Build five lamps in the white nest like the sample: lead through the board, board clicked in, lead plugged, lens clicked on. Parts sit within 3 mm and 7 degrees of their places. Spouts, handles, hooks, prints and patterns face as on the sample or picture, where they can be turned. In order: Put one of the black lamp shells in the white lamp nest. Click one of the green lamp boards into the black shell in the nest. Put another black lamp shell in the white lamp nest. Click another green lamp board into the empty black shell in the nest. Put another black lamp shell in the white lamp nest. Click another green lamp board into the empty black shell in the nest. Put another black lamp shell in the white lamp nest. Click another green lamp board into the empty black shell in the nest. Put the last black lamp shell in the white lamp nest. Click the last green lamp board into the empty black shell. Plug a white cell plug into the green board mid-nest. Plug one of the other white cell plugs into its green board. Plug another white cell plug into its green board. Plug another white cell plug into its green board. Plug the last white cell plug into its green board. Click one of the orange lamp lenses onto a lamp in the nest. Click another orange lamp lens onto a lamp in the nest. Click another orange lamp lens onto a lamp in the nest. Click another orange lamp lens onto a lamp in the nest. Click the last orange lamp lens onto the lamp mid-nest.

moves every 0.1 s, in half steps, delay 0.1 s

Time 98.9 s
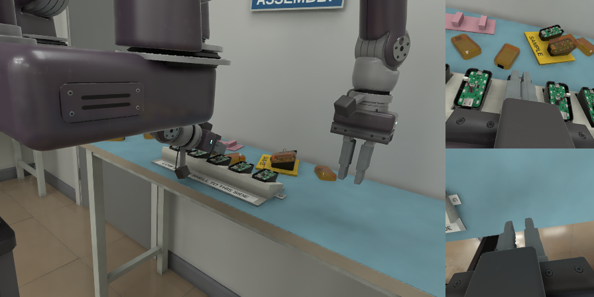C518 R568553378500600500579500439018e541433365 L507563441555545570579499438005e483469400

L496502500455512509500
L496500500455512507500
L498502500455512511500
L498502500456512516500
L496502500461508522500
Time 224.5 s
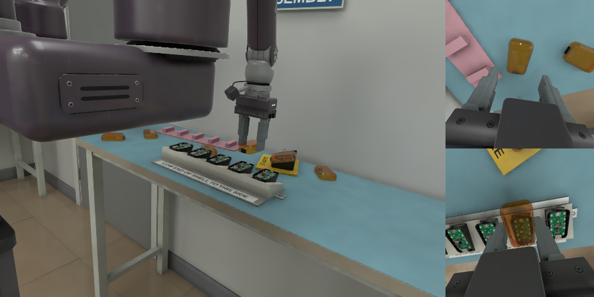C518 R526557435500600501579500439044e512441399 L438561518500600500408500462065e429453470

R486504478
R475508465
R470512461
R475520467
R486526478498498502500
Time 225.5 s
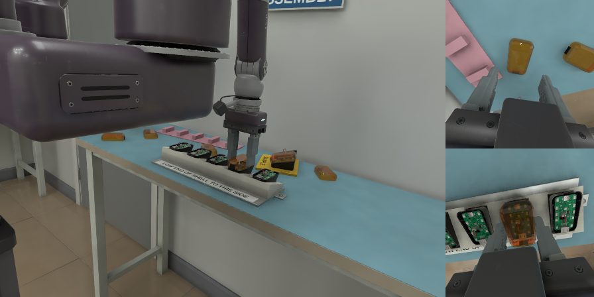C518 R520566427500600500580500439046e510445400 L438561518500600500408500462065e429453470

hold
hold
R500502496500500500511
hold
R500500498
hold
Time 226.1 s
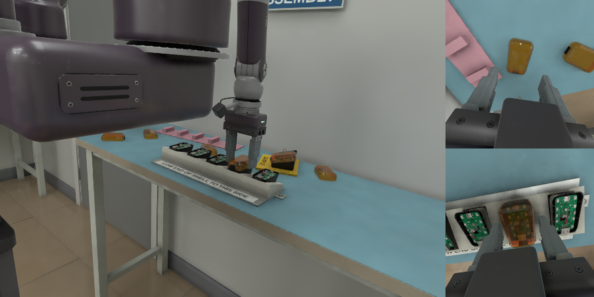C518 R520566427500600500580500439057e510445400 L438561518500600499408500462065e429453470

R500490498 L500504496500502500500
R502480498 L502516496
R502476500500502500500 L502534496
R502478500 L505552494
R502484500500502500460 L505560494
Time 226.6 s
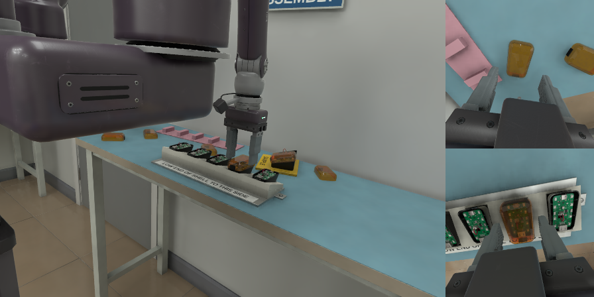C518 R520563427500600500579500439057e510442398 L439566518500600499407499462065e429459471

R502492498500502500460 L504554496
R500498498500500500461 L502542496
L500526498
R500504498 L500512498
R500514496
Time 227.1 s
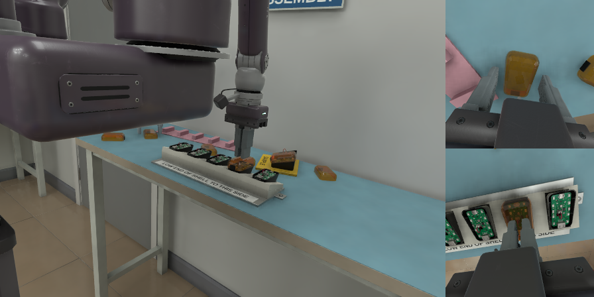C518 R520562427500600500579500438009e510442398 L439578517500600499407499462065e430468473

R500522496 L500498498502502500478
R500524496 L500498498
R500526496 L500498498500500500500
L502500500500500500494
R500526496 L502500500500500500500
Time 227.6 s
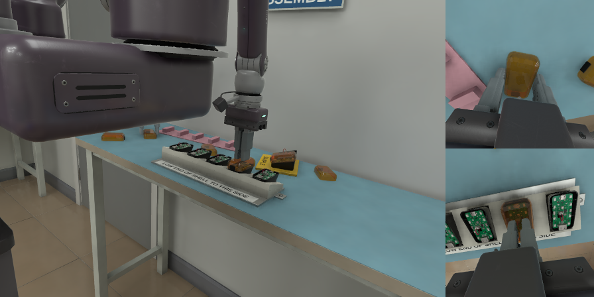C518 R520563427501600500579500438009e510443399 L439578517500600500407500463046e430468473

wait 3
L504500500500500500507
hold
hold
R500512496 L502486500
R502494498500502502500 L502468500
R508470499502508500500 L502436500
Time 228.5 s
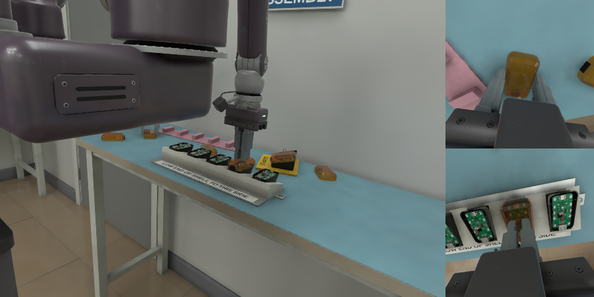C518 R520563427500600500579500438009e510443399 L439576517500600500407500463044e430465472

R518448502502520500540 L505414492498496500500
R532458503504538500540 L519416472500478500500
R547482511504554500540 L537436454500460500500
R559500516504562500518 L552464443498448500500
R559504516506564501500 L559486440496444500500
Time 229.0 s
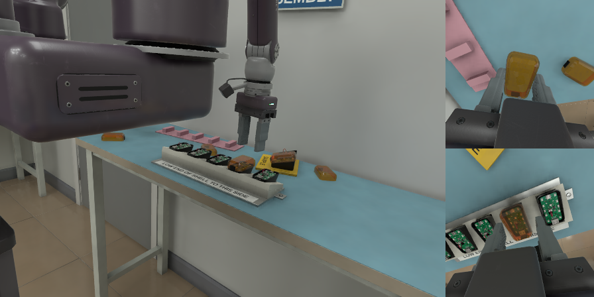C518 R527555429500600502560502420054e513438395 L443560513500600501414501449044e432450467

R559504516506564503500 L559496438498440500500
R557504516506564503500 L557500436500440498500
R557504514506564503500 L555500435500440498500
R557502516506562503500 L555500435498442498500
R555504516506562505500 L557500438498442498500
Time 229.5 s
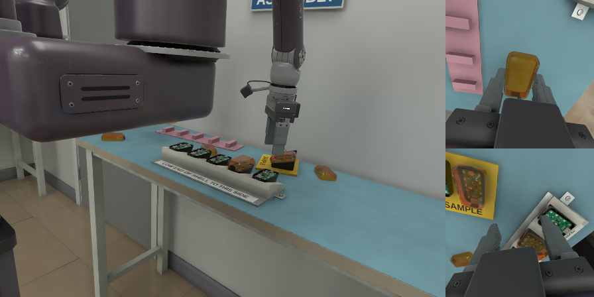C518 R543557434500600507505507400065e522442395 L458558497500600501452500412044e442444460

R555504516506562505500 L557498440498442500500
R555504514506562505500 L557498438498442500500
R557504516506562505500 L557500436498442498500
R557504516505562507500 L555500437498442498500
R557504516507562507500 L555500439500440498500
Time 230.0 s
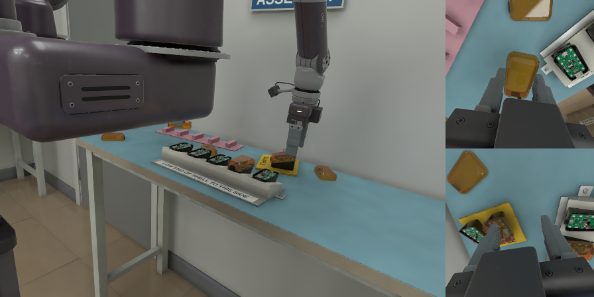C518 R558558438500599511449510414065e531448395 L473558481500600500503500400044e452441451

R557502516507562507500 L557500438500440498500
R557502516505562509500 L557500438498442498500
R555502516505562509500 L555498439498444498500
R555504516505562509500 L553500439498444500500
R551504515505558509500 L544500448498452500500
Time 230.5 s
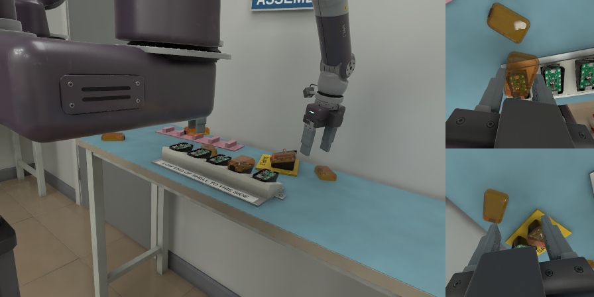C518 R573559443499599516410507457065e539457394 L488558465500600501554501416044e462440441

R545502513505552509500 L536500460498462498500
R533500512503540506500 L525500470498472498500
R521500506504526504500 L516498480500482498500
R510498503502512502500 L507498491500490500500
L500498496
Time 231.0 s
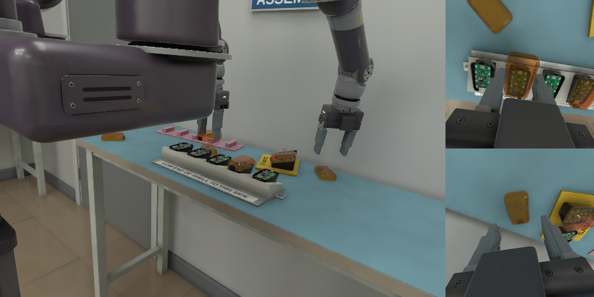C518 R584560446499598520400499498065e544465394 L497558455500600501579500438044e468440435

R498498500500500498500
hold
hold
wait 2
R496498500 L496500500
R494496501 L496500502
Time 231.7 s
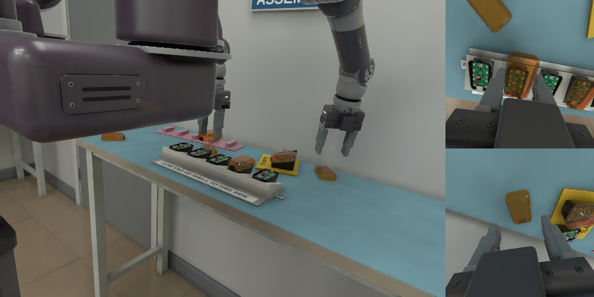C518 R585560446500598520400500499065e544465394 L497558455500600500579500439044e468440435

hold
R498498500
hold
R498498498
L493500491
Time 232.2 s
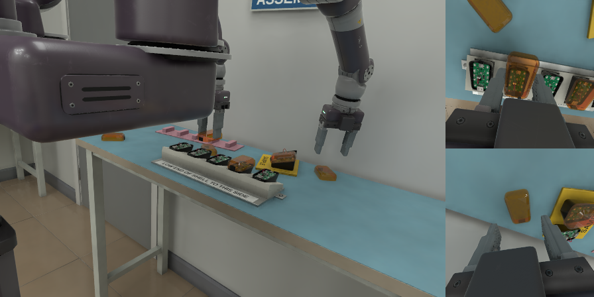C518 R584560447500598520400500499065e544465394 L497559455500600500579500439044e468441435

L482504478
L473510467
L468516460500498500500
L473524467
L486528482
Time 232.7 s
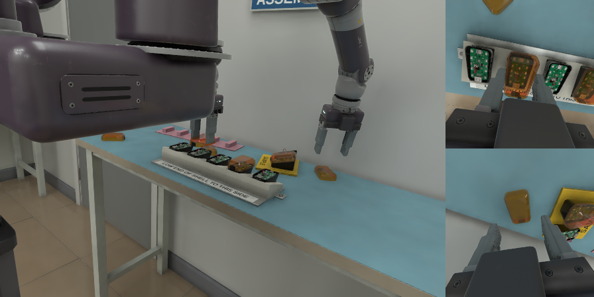C518 R584560447500598520400500499065e544465394 L491562448500600501580500440045e468441433

L495526493
L498520498
L498512500
hold
L498504498500500498505
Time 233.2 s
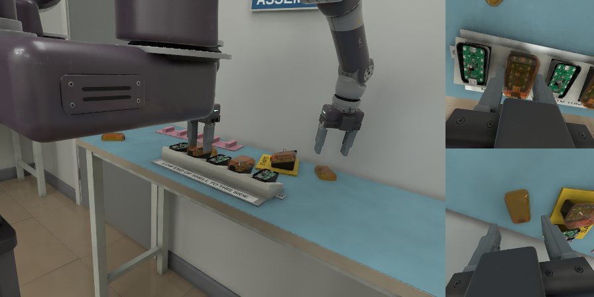C518 R584560447500598520400500499065e544465394 L491567447500600501580500440046e469444433

hold
hold
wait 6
L498502498498500500511
hold
hold
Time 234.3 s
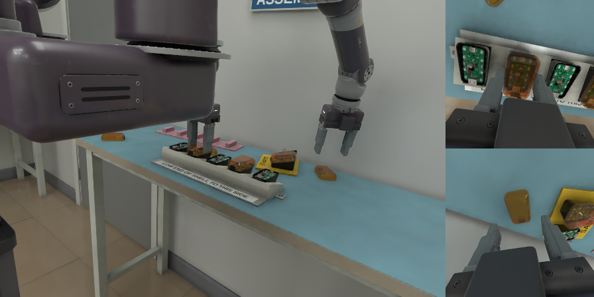C518 R584560447500598520400500499065e544465394 L491567447500600501580500440052e469444433

L498500500
R498502500 L496492500
R498514502496500500500 L496480500
R497532506494500499500 L498474500
R499552510490500499500 L500476500
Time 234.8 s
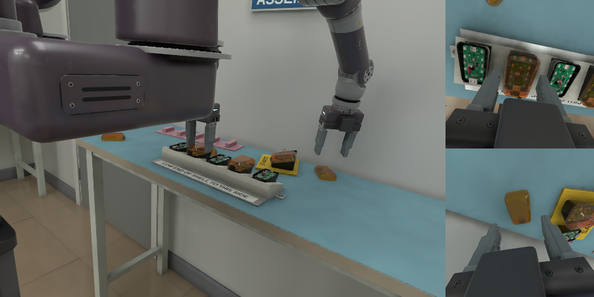C518 R584562447500598519400500499065e544467395 L491566447500600500580500440057e469443433

R499558510492500499500 L500484500500502500460
R499554508494500499500e498548504 L498492500500502500460e508492505
R499540506 L498496500500500500460
R496528502 L496500500500500500485
R498512502 L498504500
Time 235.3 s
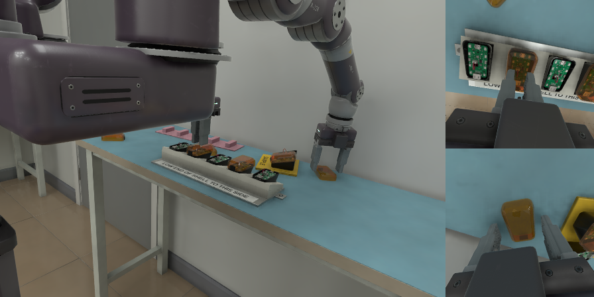C518 R584575449500599513400500499065e544482398 L491562447500600500579500439016e469440433

L496514498
R498498500502500500477 L498522498
L498524500
L498526500
L498526500
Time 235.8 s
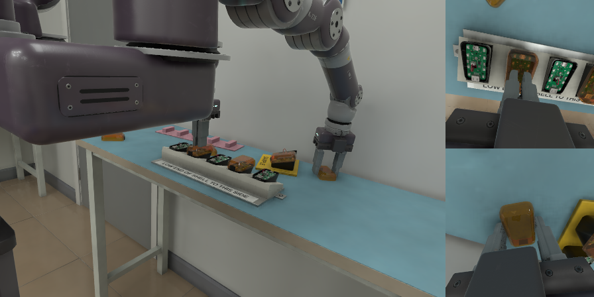C518 R584577449500599514400500499046e544485398 L491564447501600500579500439008e470441434

hold
hold
R500500502500500500496
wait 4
R504502504
R503502506
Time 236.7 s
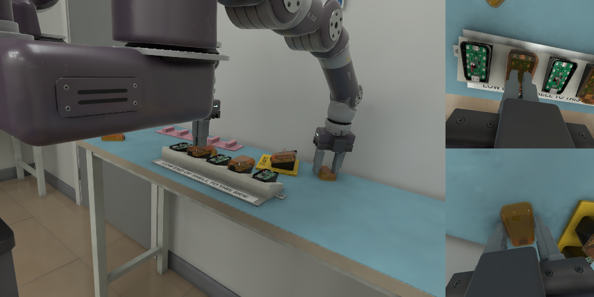C518 R584577449500599514400500499044e544486398 L491564447500600500579500439008e470442434

hold
hold
R500500502 L498524500500500500500
R500486500 L498512500
R500468498 L496496500
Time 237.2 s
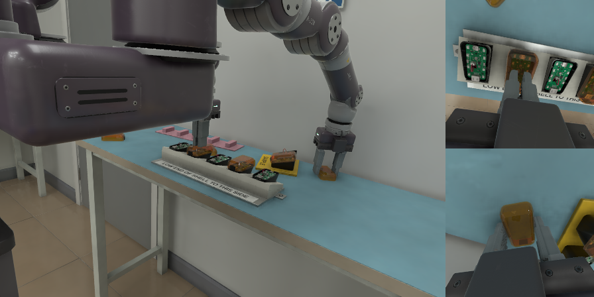C518 R584577450500599514400500499044e544487398 L491564447500600500579500439008e470442434

R500436498 L494472501500496498500
R495414493498494498500 L485448506502488498540
R481418486496474498500 L462454520502470500540
R466444480494456497500 L440480534500452500540
R462468480494446495500 L431498543498444500521
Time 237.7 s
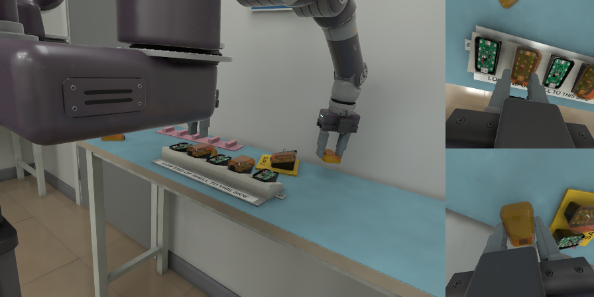C518 R584562449500599513400501491044e544468398 L487557450500600501585500448044e465435433

R462484480494442495500 L429502547500442500500
R462492478494440497500 L429504547500440500500
R460496476494440499500 L429504545500440500500
R460496476496440500500 L427504543500440502500
R460498476496440500500 L427504543502442502500
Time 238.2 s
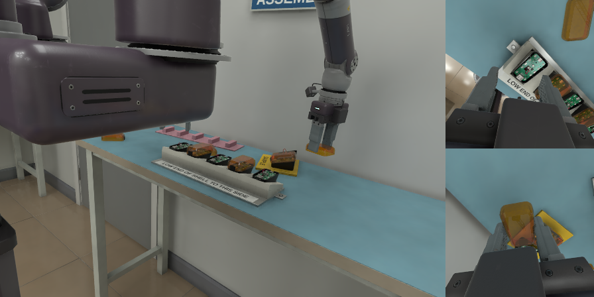C518 R574558444498600508419503442044e540456398 L469557461501600500600499499065e454434444

R462500478496440500500 L429504545502442500500
R462500478496440500500 L429502545502440500500
R462498478496442500500 L431502545500440500500
R462498478496440502500 L429504545500440502500
R462500476496440502500 L429504545502442502500
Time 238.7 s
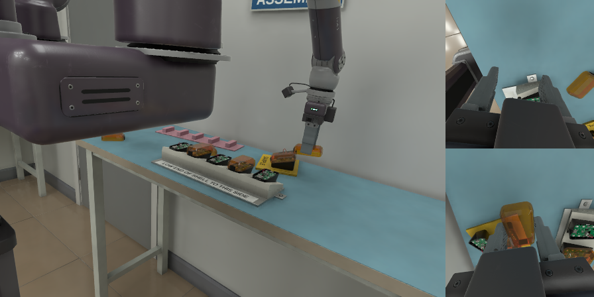C518 R564558438497600503461501408044e536450398 L451558473501600500586500551065e441434452

R462500478496440504500 L429502545502442500500
R462500476498440504500 L429502545500440500500
R462498476498442504500 L429504543500440502500
R462498478497442506500 L431504543502442502500
R464498478497442506500 L431502543502442500500
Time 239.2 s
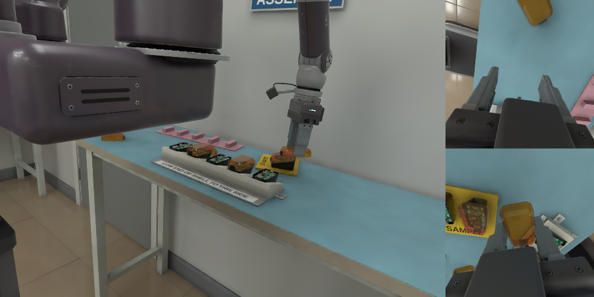C518 R554558432495600497516498401044e532446399 L433559485500600499547500588065e427437459

R464498476497442506500 L431502545502442500500
R464498476499442506500 L433502541500444502500
R464500478499444508500 L444502534500452502500
R468500481499448508500 L455500527502462500500
R476500483499460506500 L468500521502472500500
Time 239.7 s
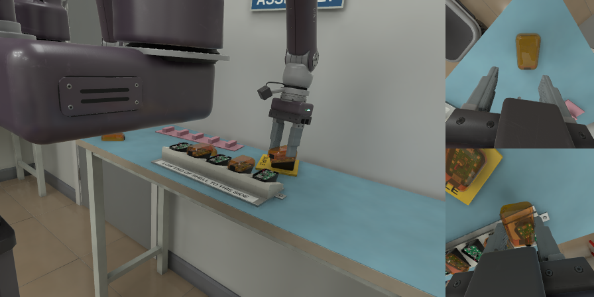C518 R544558426492599491568499427044e528442399 L415560496500600499495501600065e414441464

R485498488500474504500 L476498514502480502500
R493498491500488502500 L487498505
hold
R500498498500500500500 L500498498500500500500
hold
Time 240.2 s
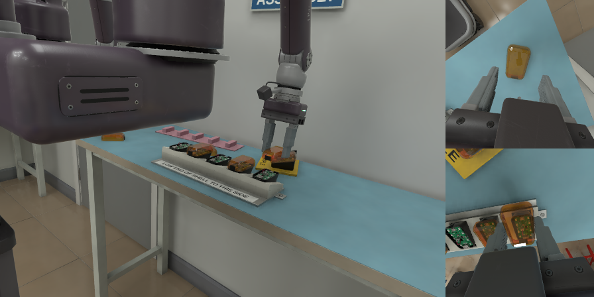C518 R541558425492599489579500439044e527442400 L410561499500600500483500599065e412442465

hold
hold
hold
R501500494 L502496498
R501498492 L504496496
hold
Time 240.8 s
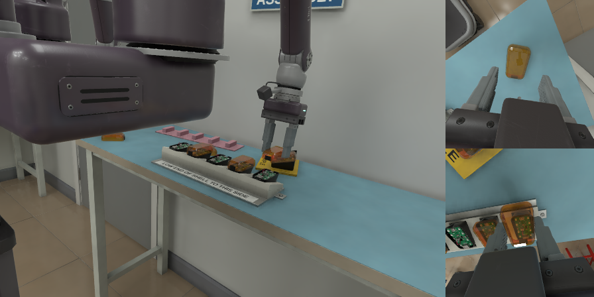C518 R541558424492599489579500439044e527442400 L410560499500600500483500599065e412442465

R500498496
hold
hold
R493500489
R484504478
R475506465500498500500
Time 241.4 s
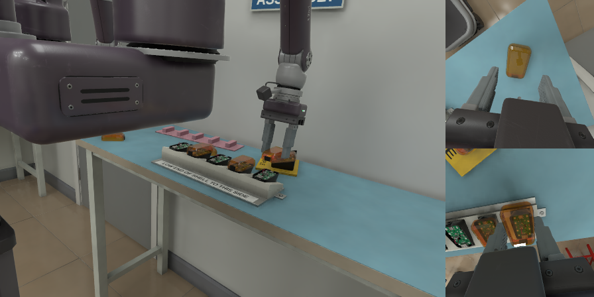C518 R539558422492599489579500439044e526441399 L411561499500600500483500599065e412442465

R470510457
R477518465
R486526478
R493526489
R499522494
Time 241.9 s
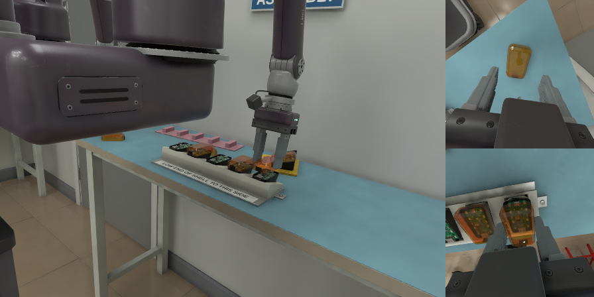C518 R534564416492599489580500440045e526442399 L411560499500600500483500599065e412442465

R500514496
R500510498
R500506498
hold
hold
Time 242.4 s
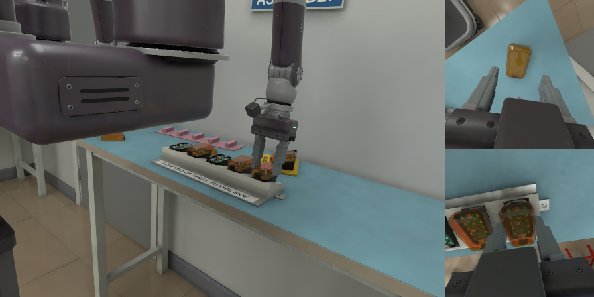C518 R534566416492599489580500440046e526444400 L411560499500600500483500599065e412442465

R500500496500500500511
hold
hold
hold
R500492498504500498500 L500504498
R500482500511502491500 L502516496
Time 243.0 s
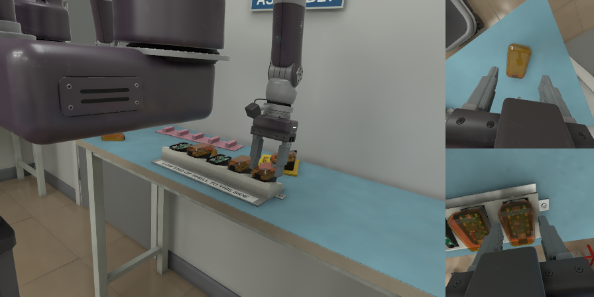C518 R534566415492599489580500440057e526444400 L411561499500600500483500599065e412442465

R502476498515502488500 L507534495
R500476498515502490500 L509554493
R500482498511502493460 L509562495
R500492498504500496460 L504554496
R502498498500500500470 L502540498
